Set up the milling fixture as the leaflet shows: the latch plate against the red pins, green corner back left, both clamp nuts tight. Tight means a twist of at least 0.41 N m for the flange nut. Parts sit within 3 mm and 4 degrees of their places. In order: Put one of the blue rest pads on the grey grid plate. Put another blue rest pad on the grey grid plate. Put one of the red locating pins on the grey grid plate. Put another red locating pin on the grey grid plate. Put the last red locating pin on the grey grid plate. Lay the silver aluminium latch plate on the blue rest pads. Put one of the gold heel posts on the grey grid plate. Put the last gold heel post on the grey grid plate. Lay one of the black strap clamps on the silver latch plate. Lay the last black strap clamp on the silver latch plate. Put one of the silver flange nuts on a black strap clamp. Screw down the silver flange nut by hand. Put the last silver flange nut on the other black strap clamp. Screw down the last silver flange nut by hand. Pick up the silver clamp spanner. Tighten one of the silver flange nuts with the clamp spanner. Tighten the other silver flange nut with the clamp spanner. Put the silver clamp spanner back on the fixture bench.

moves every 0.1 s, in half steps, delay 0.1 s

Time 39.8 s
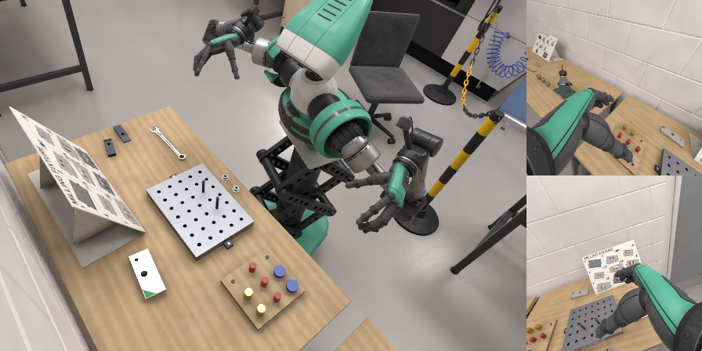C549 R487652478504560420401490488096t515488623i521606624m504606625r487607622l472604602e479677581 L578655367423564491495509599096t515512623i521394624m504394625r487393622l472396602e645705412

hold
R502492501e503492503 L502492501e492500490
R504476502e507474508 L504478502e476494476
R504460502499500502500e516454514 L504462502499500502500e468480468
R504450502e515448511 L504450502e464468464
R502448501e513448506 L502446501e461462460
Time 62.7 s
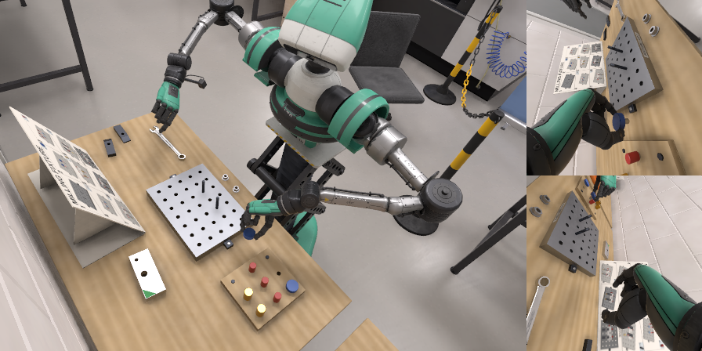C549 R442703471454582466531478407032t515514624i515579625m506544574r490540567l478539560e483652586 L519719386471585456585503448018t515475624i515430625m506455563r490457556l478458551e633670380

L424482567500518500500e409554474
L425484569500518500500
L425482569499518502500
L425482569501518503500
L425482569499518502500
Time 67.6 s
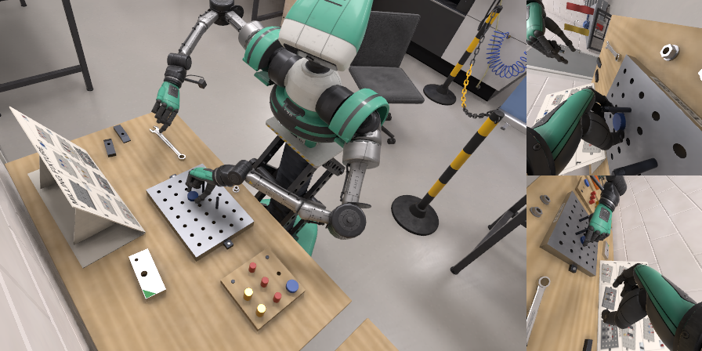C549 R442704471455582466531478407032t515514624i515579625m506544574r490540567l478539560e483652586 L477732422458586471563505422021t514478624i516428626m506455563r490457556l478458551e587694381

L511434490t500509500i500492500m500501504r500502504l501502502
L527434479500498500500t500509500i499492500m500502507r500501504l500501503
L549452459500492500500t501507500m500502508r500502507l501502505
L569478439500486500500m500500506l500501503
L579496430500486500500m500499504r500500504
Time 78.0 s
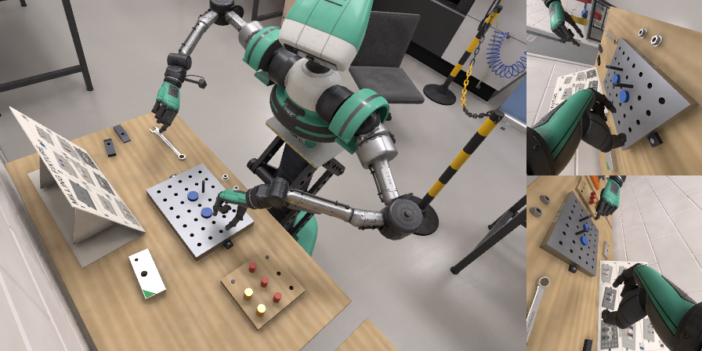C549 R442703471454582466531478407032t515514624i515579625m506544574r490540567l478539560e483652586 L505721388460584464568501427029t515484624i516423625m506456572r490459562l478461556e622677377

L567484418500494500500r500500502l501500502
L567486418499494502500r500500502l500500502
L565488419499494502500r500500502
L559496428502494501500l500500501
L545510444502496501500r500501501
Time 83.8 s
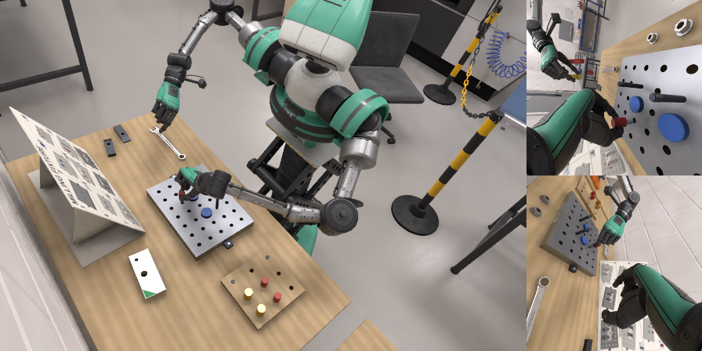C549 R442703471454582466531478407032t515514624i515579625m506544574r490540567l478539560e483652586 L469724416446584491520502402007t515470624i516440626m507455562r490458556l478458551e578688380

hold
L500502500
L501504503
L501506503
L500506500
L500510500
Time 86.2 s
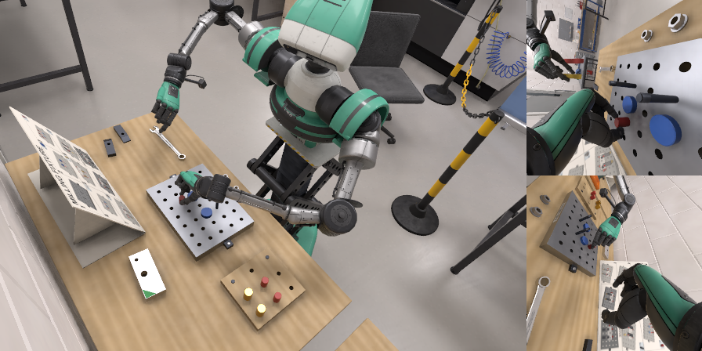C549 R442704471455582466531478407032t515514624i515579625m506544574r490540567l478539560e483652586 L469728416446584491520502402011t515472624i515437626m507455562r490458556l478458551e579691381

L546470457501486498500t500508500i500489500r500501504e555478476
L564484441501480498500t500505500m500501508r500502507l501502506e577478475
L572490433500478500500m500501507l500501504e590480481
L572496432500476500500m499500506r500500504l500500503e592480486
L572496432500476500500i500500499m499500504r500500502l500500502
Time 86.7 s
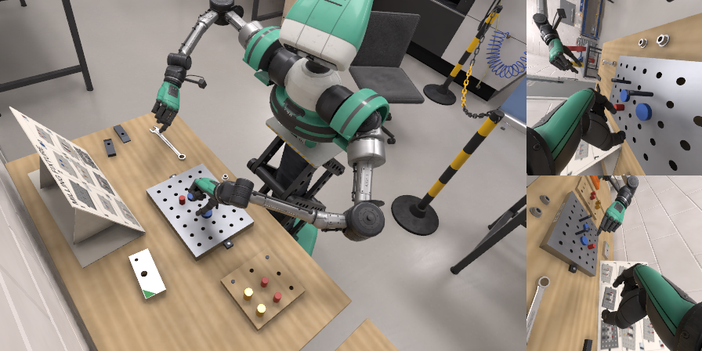C549 R442703471454582466531478407032t515514624i515579625m506544574r490540567l478539560e483652586 L485721400449584481537502407023t515480624i515426626m507457572r490459563l478460557e599684375

L572498432501476498500r500500502
L571496429500476500500
L573496430500476500500r500500502l501500501
L573496430500478500500
L571496429501478498500l501500501
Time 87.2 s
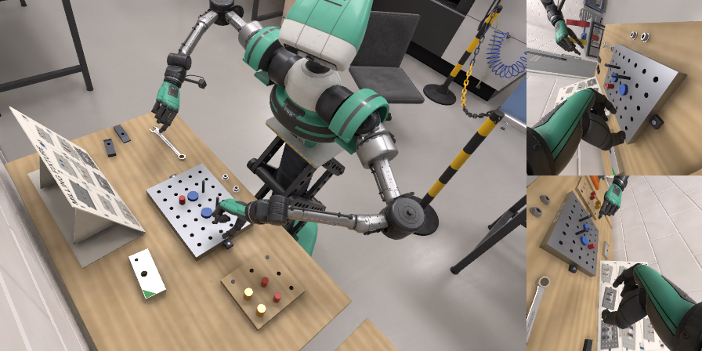C549 R442703471455582466531478407032t515514624i515579625m506544574r490540567l478539560e483652586 L506720381454584471557502418023t515480624i516426625m506457574r490459566l479461559e623676377

L571496429499476497500
L571496429498476499500
L572498432500476500500
L571498431500476500500
L568500432500474500500
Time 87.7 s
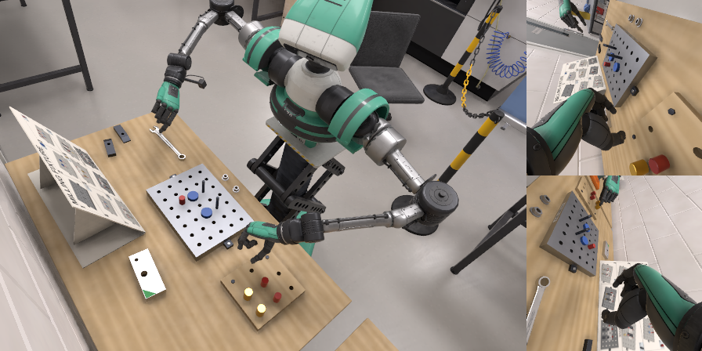C549 R442703471455582466531478407032t515514624i515579625m506544574r490540567l478539560e483652586 L525720362462584461573502432023t515480624i516426625m506457574r490459566l479461559e639664383

L559504443500478500500
L544510456498486499500
L526524472
L512534488501498498500
L503524497
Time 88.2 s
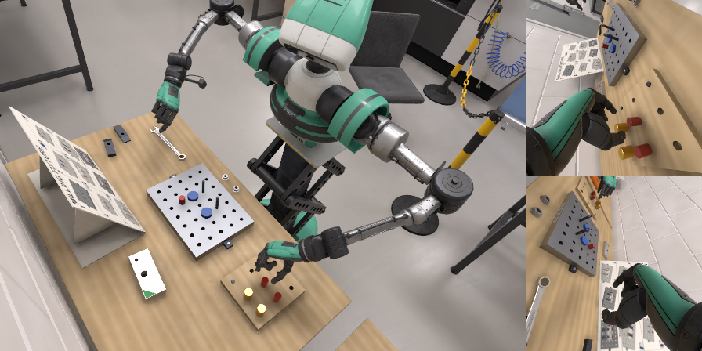C549 R442703471454582466531478407032t515514624i515579625m506544574r490540567l478539560e483652586 L536724351467584457581502441023t515480624i516426625m506457574r490459566l479461559e644659386

hold
hold
hold
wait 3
L500512500t500495500i500503500
L502526501
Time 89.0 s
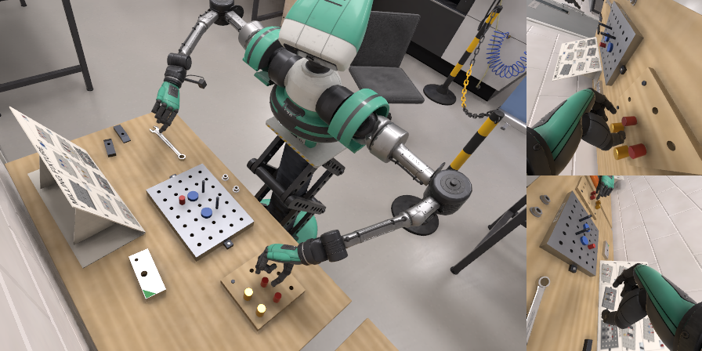C549 R442703471454582466531478407032t515514624i515579625m506544574r490540567l478539560e483652586 L536725351467584457581501441023t515479624i516426625m506457574r490459566l479461559e643659386

L502532501t499495500i499503500
L499528502499498502500t499496500i499503500
L499516502t500496500i500503500
Lt500496500i500504500
Lt500496500i500504500
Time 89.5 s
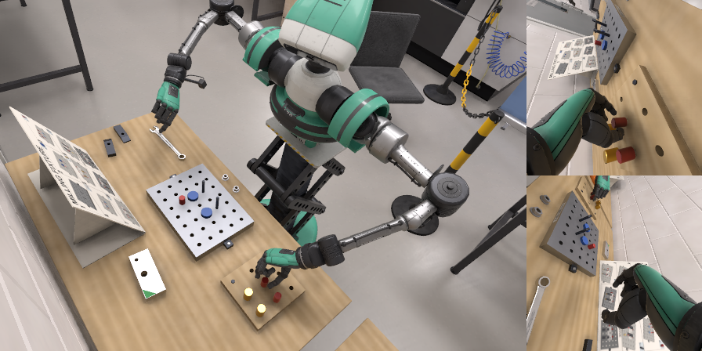C549 R442703471454582466531478407032t515514624i515579625m506544574r490540567l478539560e483652586 L536732352467584456581502442014t515473624i515430625m506457574r490459566l479461559e643661385

Lt500496500i500504500
Lt500496500i500504500
Lt500495500i500504500
Lt500501500i500504500
L500500500t501498500i500501500
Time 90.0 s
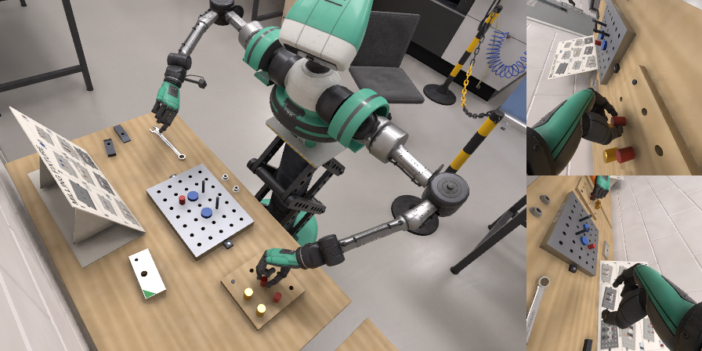C549 R442703471454582466531478407032t515514624i515579625m506544574r490540567l478539560e483652586 L536732352467584456581502442007t515468625i515435625m506457574r490459566l479461559e643661386

Lt501494498i500505499m500499499r500500499l500500499
Lt501488496i501508497m500500497r500500497l500500497
Lt501488496i501511497
Lm500500497r500500497
L500496500t501489497m500500497r500500497l501499498
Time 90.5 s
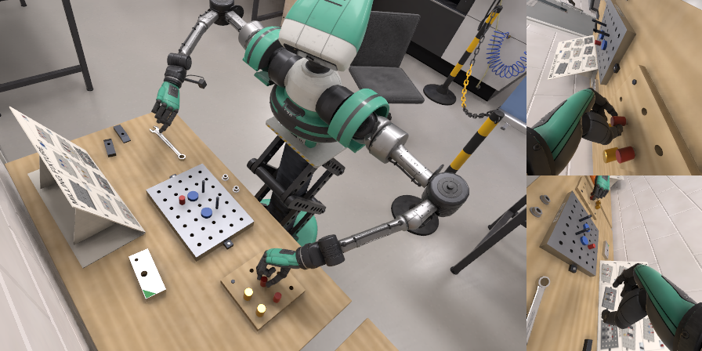C549 R442703471454582466531478407032t515514624i515579625m506544574r490540567l478539560e483652586 L536732351467584456581502442005t515466624i515436625m506457572r490459564l479460557e643661385

L500486500i502511497m500500497l501499498
L500474500m500500497r500500497l501499498
L499466502m500500497l500500498
L495462506500502500500m500500497r500499497l500500498
L474468523500508500500
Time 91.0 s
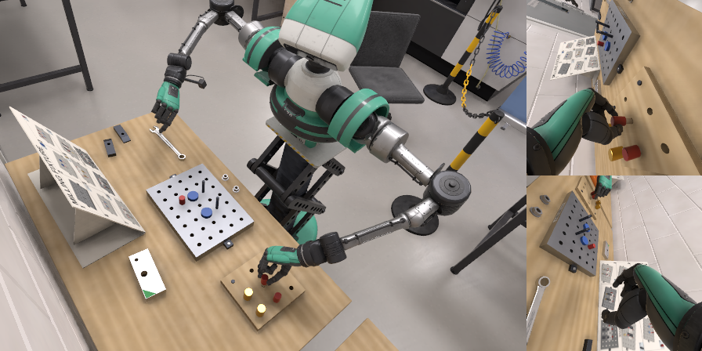C549 R442703471454582466531478407032t515514624i515579625m506544574r490540567l478539560e483652586 L536726352467584456581502442005t515466624i516436625m506456567r490460560l479460554e644659386

L450476543500516500500m500500497r500499497l500499498
L434486560500522500500
L428490568500526500500
L425492569500526500500m500498499r500499499e444544473
L425490569500526500500
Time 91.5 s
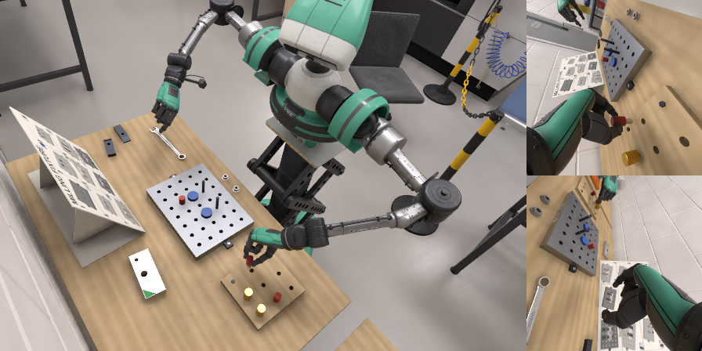C549 R442703471454582466531478407032t515514624i515579625m506544574r490540567l478539560e483652586 L523722364461584462571502430005t515466624i516436625m506456563r490458557l478459551e637666382

L425490569500526500500
L425492569502524501500
L423492569502524501500
L423492569500526500500
L425492569499526502500e412526491
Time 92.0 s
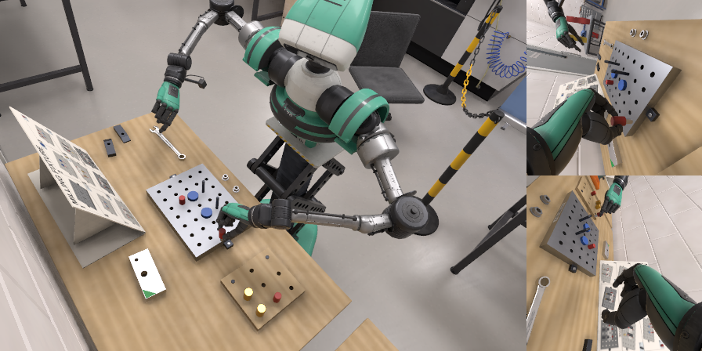C549 R442703471454582466531478407032t515514624i515579625m506544574r490540567l478539560e483652586 L499720384453584474551502414006t515466624i516436625m506455563r490458556l478459551e613680375

L428494567499526502500e414518496
L440498556500522500500
L454506543500516500500
L473522525
L488530512
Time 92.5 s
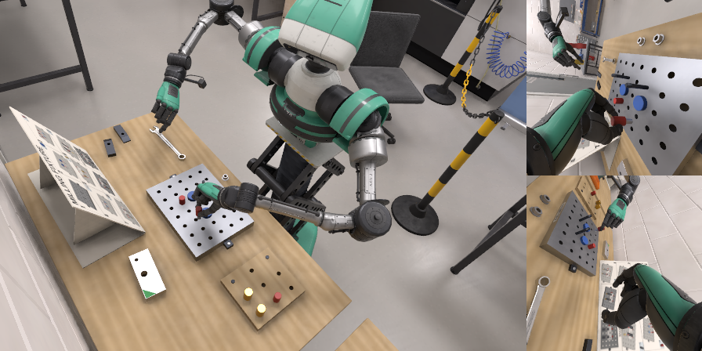C549 R442704471454582466530478407032t515514624i515579625m506544574r490540567l478539560e483652586 L484720399449584483534502406006t515466624i516436625m506455563r490458556l478459551e597684376

L497522503
hold
hold
hold
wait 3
L502502496509500504500
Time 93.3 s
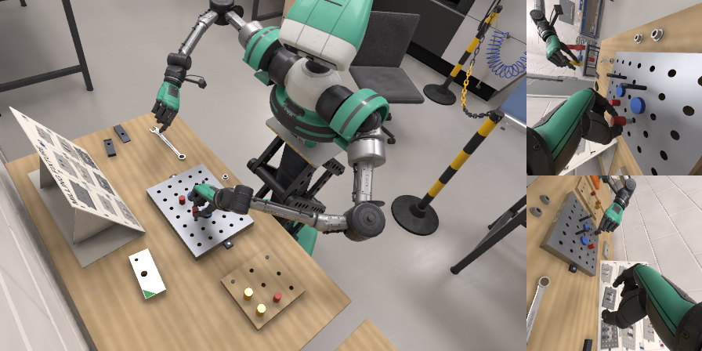C549 R442703471454582466531478407032t515514624i515579625m506544574r490540567l478539560e483652586 L482724400448584483533502406006t515466624i516436625m506455563r490458556l478459551e595686376

L503504493518500508500
L503506493515500507500
L501506498
L499510502
L499512502
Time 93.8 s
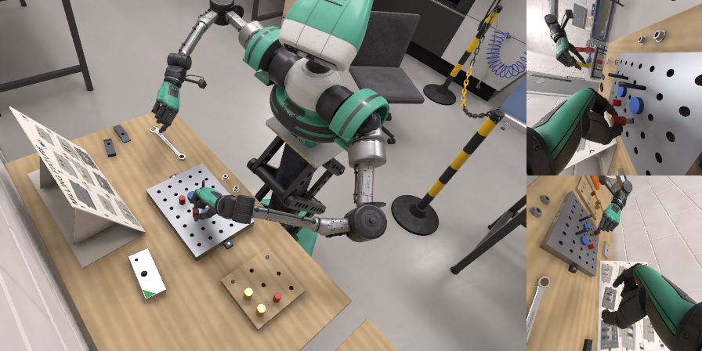C549 R442703471454582466531478407032t515514624i515579625m506544574r490540567l478539560e483652586 L482726400445583491533512406006t515466624i516436625m506455563r490458556l478459551e597689377

L502508501
hold
hold
hold
L500506500
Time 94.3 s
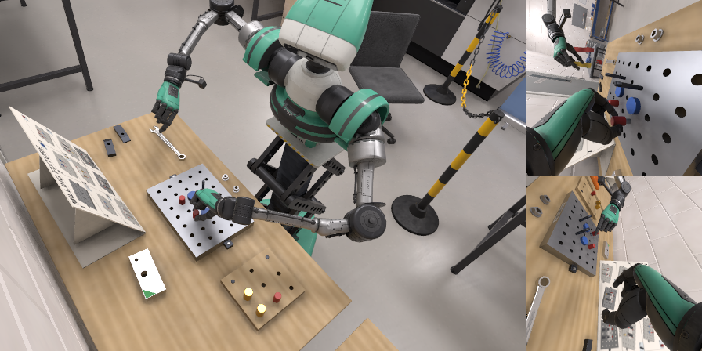C549 R442703471454582466531478407032t515514624i515579625m506544574r490540567l478539560e483652586 L482728400445583491533511406006t515466624i516436625m506455563r490458556l478459551e597689378

L500512500
L500516500
L500514500
L500508500
hold
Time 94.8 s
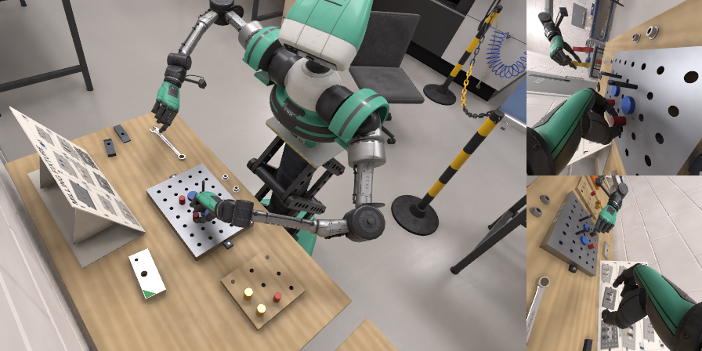C549 R442703471454582466531478407032t515514624i515579625m506544574r490540567l478539560e483652586 L482731400445583491533511406006t515466624i516436625m506455563r490458556l478459551e597691378

hold
Lt500492498i501509497
Lt500497499i500503499
L500498500t500501500i500499500
L500494500t500501500i500498500
L500474500t500502500i500498500
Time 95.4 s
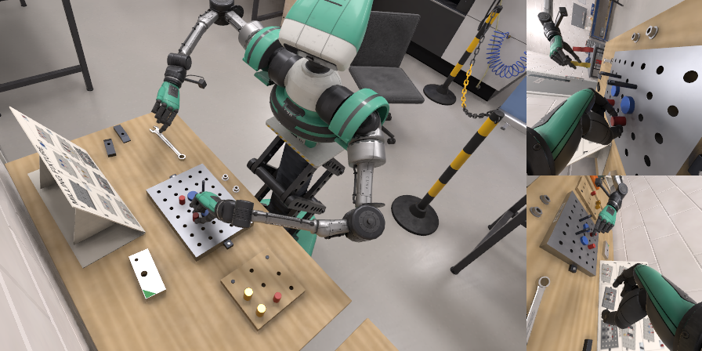C549 R442703471454582466531478407032t515514624i515579625m506544574r490540567l478539560e483652586 L482731400445583491533511406008t515468624i515435625m506455563r490458556l478459551e597690378

L504454495t500502500i500498500
L526456477498494499500t500507500i500495500m500501502r500501501l500501501
L550472457499484497500t500511500i500492500m500501505r500501504l500501504e558468489
L566484440499478497500i500495500m500500506l500501503e578464491
L575492431499474497500m500500506r500501507l501501506e584464498
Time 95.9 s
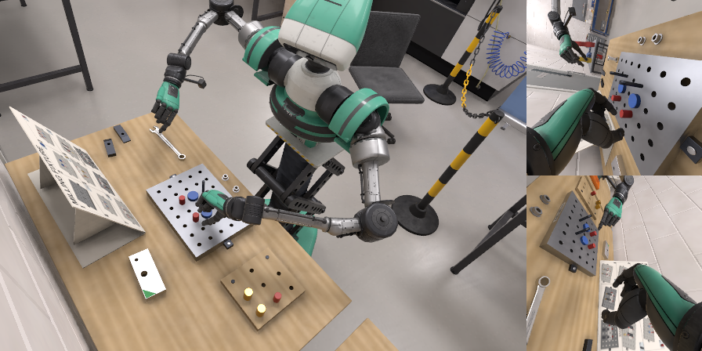C549 R442703471455582466531478407032t515514624i515579625m506544574r490540567l478539560e483652586 L491722391447583484542510410022t515478624i515427625m506455567r490459560l478460554e608684376

L578496430497474497500m500500506e586462504
L576496429497474497500m500501505r500501505
L576496429497474497500m500500502l500500502
L576496429497474497500m500500501
L576498429496476498500m500500501
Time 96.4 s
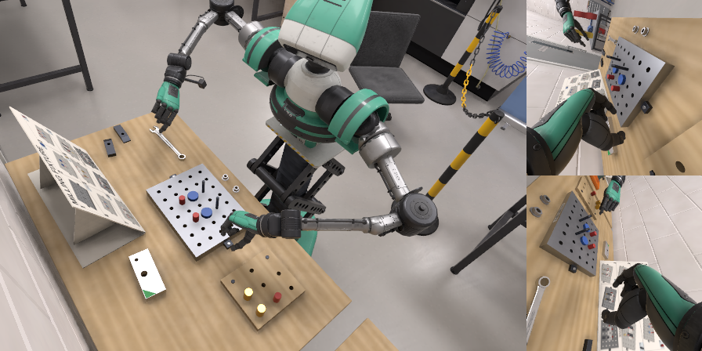C549 R442703471455582466531478407032t515514624i515579625m506544574r490540567l478539560e483652586 L510721373454584471561507421023t515480624i515427625m506456573r490460566l479461559e626675378

L576496429498476499500
L576496429499474497500
L574496428497474497500
L574498428497474497500
L573500430497472497500
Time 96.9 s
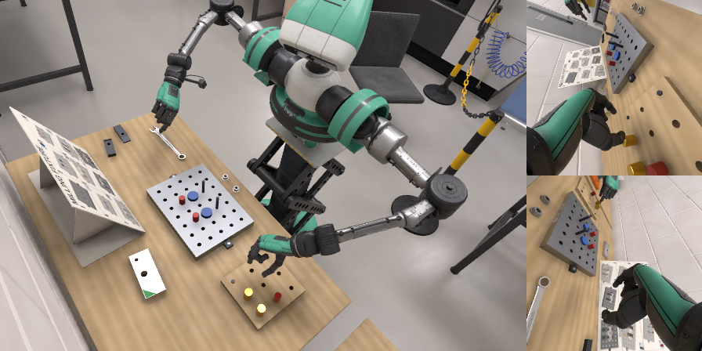C549 R442703471455582466531478407032t515514624i515579625m506544574r490540567l478539560e483652586 L533720352465584459580504440023t515480624i515427625m506456574r490460566l479461559e643659386

L562504440496476498500
L546510455498484499500
L528524471499492497500
L513532486
L504524495
